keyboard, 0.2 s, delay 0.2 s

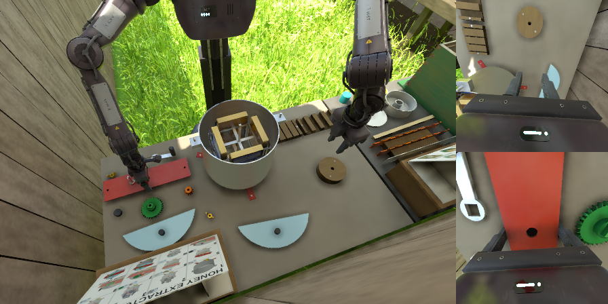R -375 930 439, 0 100 0, 32 0 -95, 99. L 341 620 412, 0 100 0, 32 0 -95, 39. Base. Camera 945, -1 85 53, 100 1 0

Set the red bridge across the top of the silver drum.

R> a1 r30 s1 x10 L> s1
